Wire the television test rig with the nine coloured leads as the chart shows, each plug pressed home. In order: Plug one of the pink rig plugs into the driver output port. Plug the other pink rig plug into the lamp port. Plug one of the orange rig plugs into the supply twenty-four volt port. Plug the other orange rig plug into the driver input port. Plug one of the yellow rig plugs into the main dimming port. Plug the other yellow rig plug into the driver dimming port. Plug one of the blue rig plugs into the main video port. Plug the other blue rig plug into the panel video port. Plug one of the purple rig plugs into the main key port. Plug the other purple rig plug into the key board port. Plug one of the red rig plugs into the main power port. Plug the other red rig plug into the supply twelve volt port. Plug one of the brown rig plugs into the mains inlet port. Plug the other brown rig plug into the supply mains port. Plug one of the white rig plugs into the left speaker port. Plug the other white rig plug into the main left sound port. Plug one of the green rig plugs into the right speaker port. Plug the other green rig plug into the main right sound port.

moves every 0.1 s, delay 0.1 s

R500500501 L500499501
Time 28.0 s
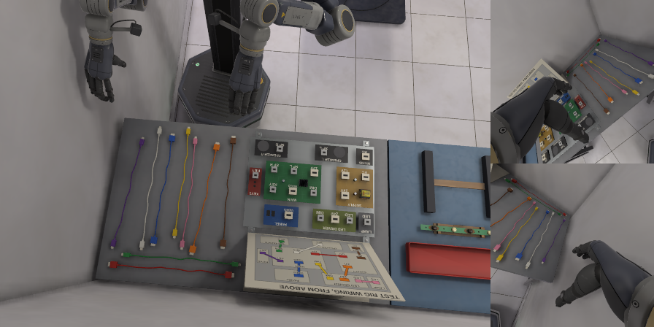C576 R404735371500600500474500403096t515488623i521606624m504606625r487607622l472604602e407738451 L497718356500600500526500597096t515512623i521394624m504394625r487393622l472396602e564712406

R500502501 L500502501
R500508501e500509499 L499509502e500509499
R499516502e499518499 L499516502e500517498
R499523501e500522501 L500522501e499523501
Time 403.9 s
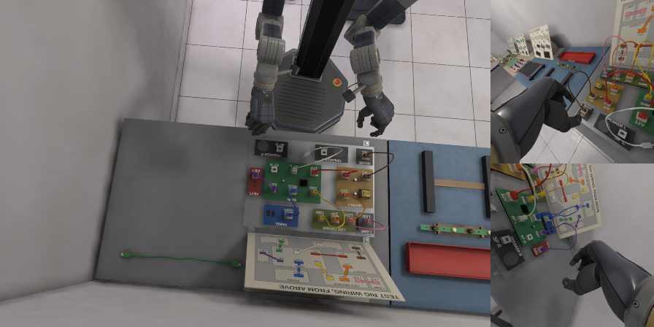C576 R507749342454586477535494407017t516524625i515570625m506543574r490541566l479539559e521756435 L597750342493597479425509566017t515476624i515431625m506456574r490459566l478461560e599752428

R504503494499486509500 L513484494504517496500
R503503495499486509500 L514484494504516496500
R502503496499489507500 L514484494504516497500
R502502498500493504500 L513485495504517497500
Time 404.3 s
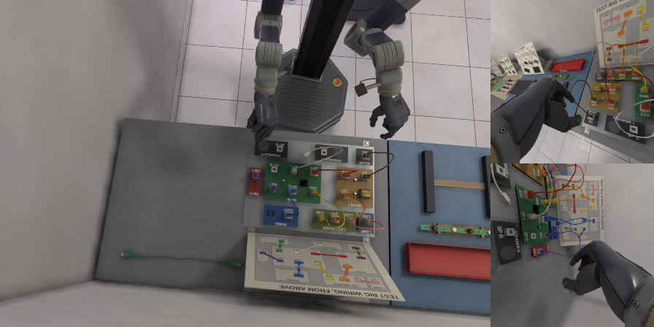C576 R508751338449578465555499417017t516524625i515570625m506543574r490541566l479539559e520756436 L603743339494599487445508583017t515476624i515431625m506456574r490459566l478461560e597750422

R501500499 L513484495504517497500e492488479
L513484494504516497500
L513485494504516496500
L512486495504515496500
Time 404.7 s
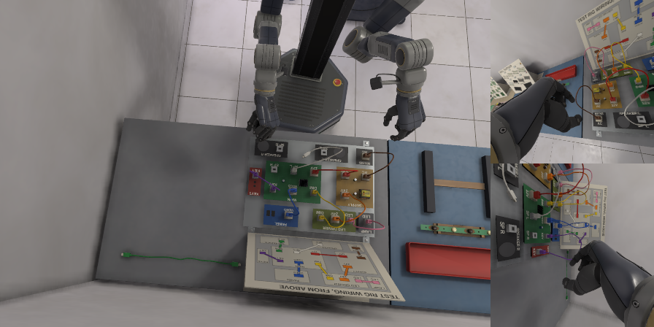C576 R508751337448577462561501420017t516524625i515570625m506543574r490541566l479539559e519756436 L609736336496600495468504595017t515476624i515431625m506456574r490459566l478461560e595745412

L510489497503512498500
L507492498502508499500
hold
hold
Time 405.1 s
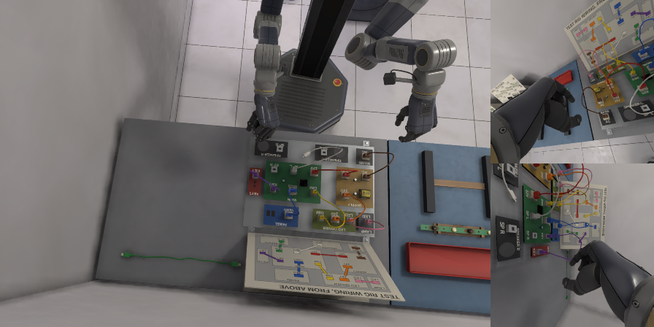C576 R508751337448577462560501420017t516524625i515570625m506543574r490541566l479539559e519756436 L613731334499600500486500599017t515476624i515431625m506456574r490459566l478461560e595740403

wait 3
R501500501 L500500501
hold
hold
L500499502
hold
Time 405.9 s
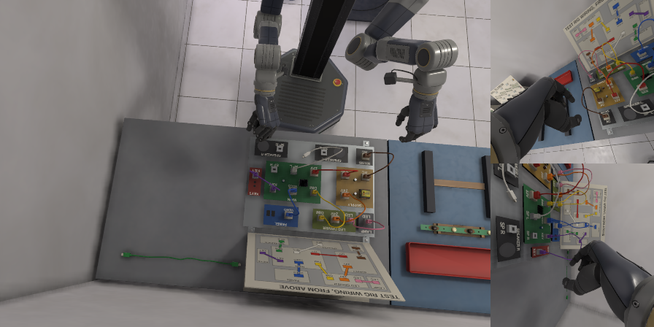C576 R509751337448577462560501420017t516524625i515570625m506543574r490541566l479539559e519756436 L613731334500600500486500599017t515476624i515431625m506456574r490459566l478461560e595740403

B500501500
B500506498
B499517495
B498530492
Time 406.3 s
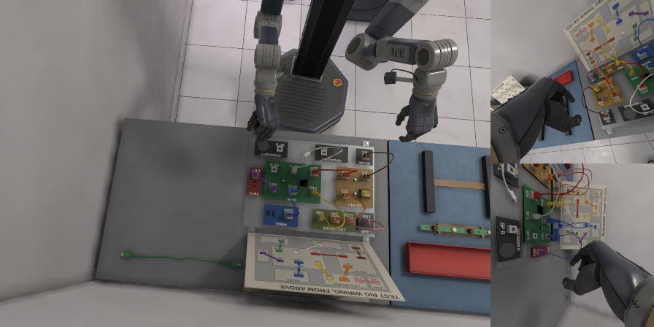C576 R509751337449577462560501420017t516524625i515570625m506543574r490541566l479539559e520756436 L613731334500600500486500599017t515476624i515431625m506456574r490459566l478461560e596740403

B497541489
B497550487
B497557485
B497561483
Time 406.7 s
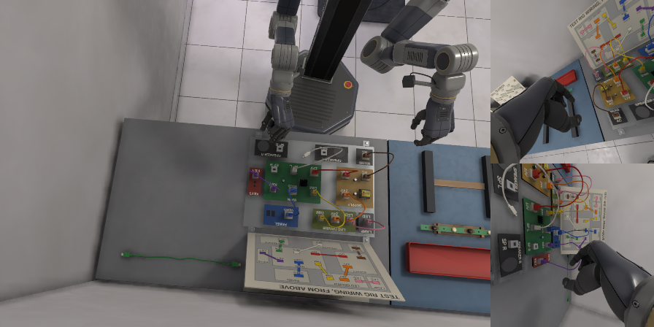C576 R522751337447577464558501418017t516524625i515570625m506543574r490541566l479539559e536756436 L626731331500600500489500599017t515476624i515431625m506456574r490459566l478461560e611740400

B497562483
B497561483
B497557484
B497552486
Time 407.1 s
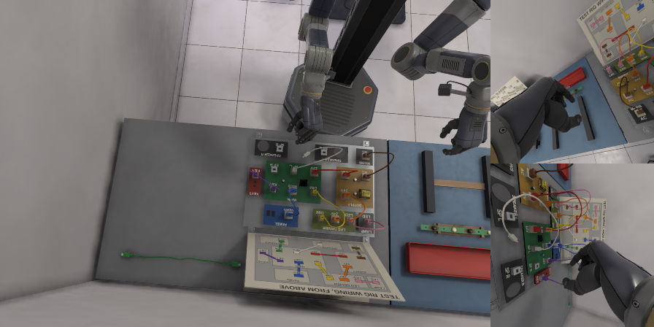C576 R542751336445577466553501415017t516524625i515570625m506543574r490541566l479539559e562756434 L646731325500600500495500600017t515476624i515431625m506456574r490459566l478461560e634740395

B497544488
B498534491
B499522494
B499510497
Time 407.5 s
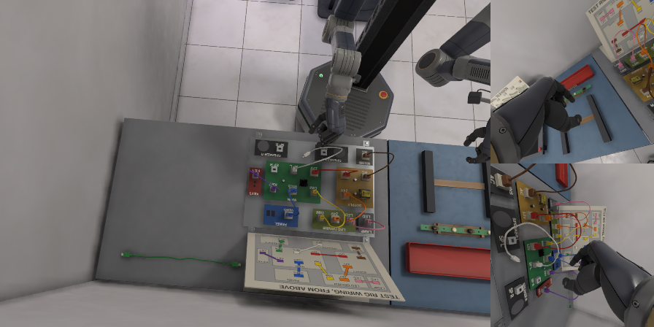C576 R558751335444577469550501413017t516524625i515570625m506543574r490541566l479539559e580756432 L661731319499600501498499600017t515476624i515431625m506456574r490459566l478461560e651740390

hold
hold
hold
hold
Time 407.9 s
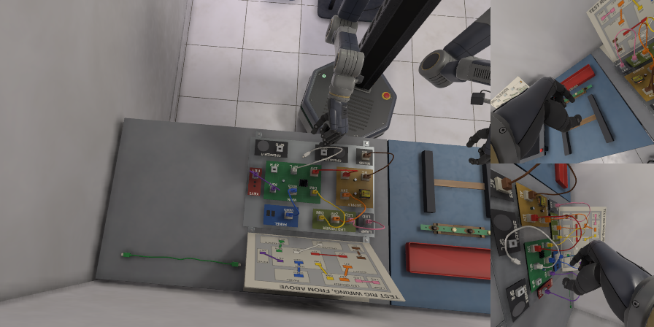C576 R558751335444577469549501413017t516524625i515570625m506543574r490541566l479539559e582756432 L661731319500600500499500600017t515476624i515431625m506456574r490459566l478461560e653740390

hold
hold
hold
hold
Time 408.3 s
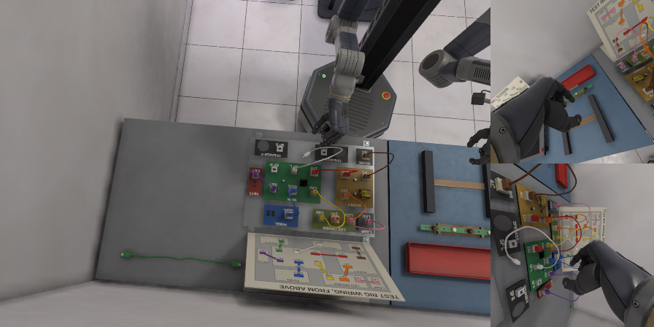C576 R559751335444577469550501413017t516524625i515570625m506543574r490541566l479539559e582756432 L662731319499600500499500600017t515476624i515431625m506456574r490459566l478461560e653740390

R500508501t500502500i500499500
R501520501t500508498i501492498m500500499r500500499
R501534501t500502500i500497500m500500501r500499500
R501544501t500507499i500494499m500500499
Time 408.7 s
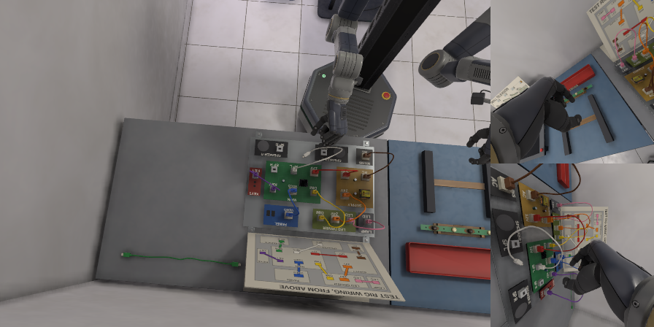C576 R559756335444577469550501413013t516527624i516568625m506543574r490541566l479539559e583757435 L662731319500600500499500600017t515476624i515431625m506456574r490459566l478461560e653740390

R501549502t499498501i499502501m500500501r500500501
R500550502500501501500
R500546501
R502540501500500500500
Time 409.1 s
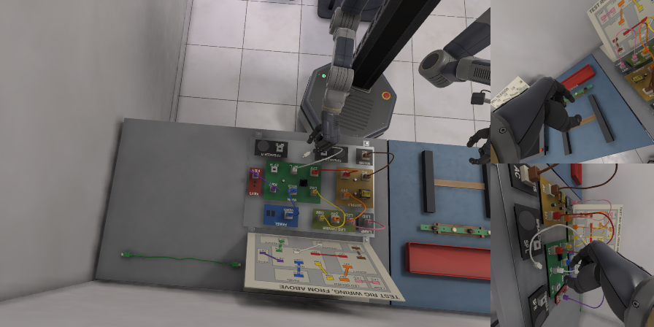C576 R559777335443577470549502413011t515529624i515566625m507543574r490540566l479539559e587759444 L662731319500600500499500600017t515476624i515431625m506456574r490459566l478461560e653740390

R502529501
R501518501
R500508501
hold
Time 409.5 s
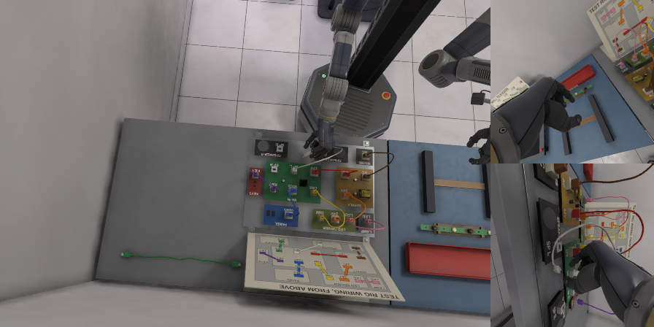C576 R559791335443577470549502413012t515528625i515567625m506543574r490540566l479539559e589760447 L662731319500600500499500600017t515476624i515431625m506456574r490459566l478461560e653740390

hold
hold
R501508500499500501500
R501517500499500503500
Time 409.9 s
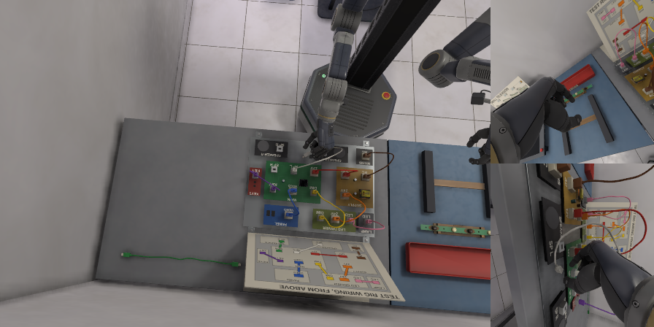C576 R559792335443576470549502413012t515528625i515567625m507543574r490540566l479539559e589760447 L662731319500600500499500600017t515476624i515431625m506456574r490459566l478461560e653740390

R502517501499499504500
R501512501498499503500
R501506501498500502500
hold
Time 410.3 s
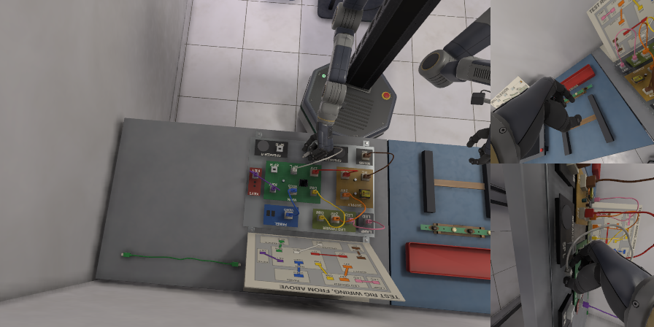C576 R559798335440573468549502413012t515528625i515567625m506543574r490540566l479539559e590760449 L662731319500600500499500600017t515476624i515431625m506456574r490459566l478461560e653740390

hold
hold
R500500500501502500500t500506500i500495500
R500500499502505500500
Rt500506500i500494500
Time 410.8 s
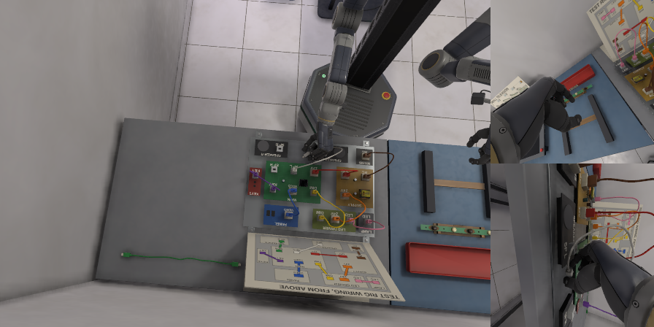C576 R559799335439573469548502412011t515529625i515566626m507543574r490540566l479539559e590760449 L662731319500600500499500600017t515476624i515431625m506456574r490459566l478461560e653740390

Rt500505500i501494500
Rt500505500i501494500
Rt500505500i501493500
Rt500503499i501495499
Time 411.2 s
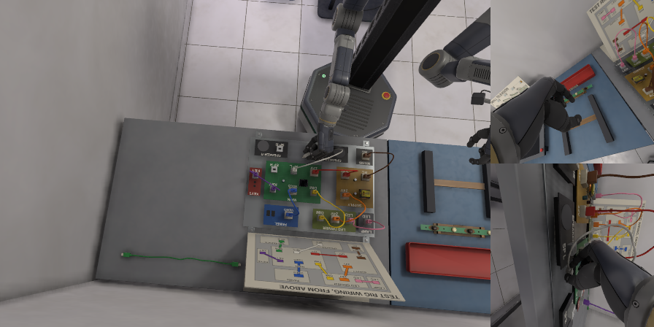C576 R559798335438573471545503411001t515535625i515561626m506543574r490540566l479539559e590760448 L662731319500600500499500600017t515476624i515431625m506456574r490459566l478461560e653740390

Rt501508497i502490496m500500498r500500498l500500499
R500500501t502513495i503485494m500500497r500500497l500500497
R500499501t502515495i503484494m500500497r500500497
R501494501m500500497r500500497l501500497
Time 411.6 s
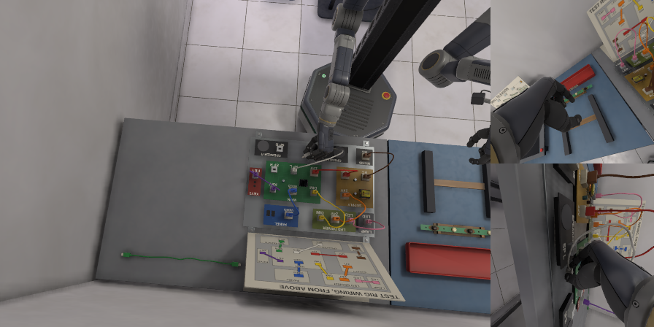C576 R559798335438573471545503411000t515536624i516559626m507543573r490540565l479539558e590760448 L662731319500600500499500600017t515476624i515431625m506456574r490459566l478461560e653740390

R501488501m500500497r500500497
R501478501t501510496i501489496m500500497r500500497l501501498
R501470501500501499500t500507498i500493498m500500497r500500497l500500498
R502469500501502495500t501507498m500500497l500500498
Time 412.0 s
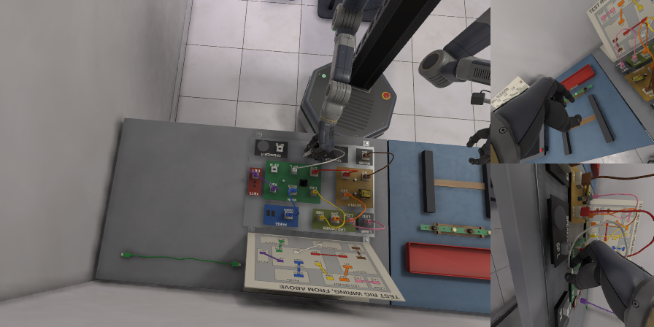C576 R559793335438573471545503411000t515537624i516558626m507544569r490540561l479540555e589760448 L662731319500600500499500600017t515476624i515431625m506456574r490459566l478461560e653740390

R504472500502503491500m500500497r500501498l500501498
R506475500502504486500m500501498l500501499
R507476501502504483500
R506477501502505483500r499502499
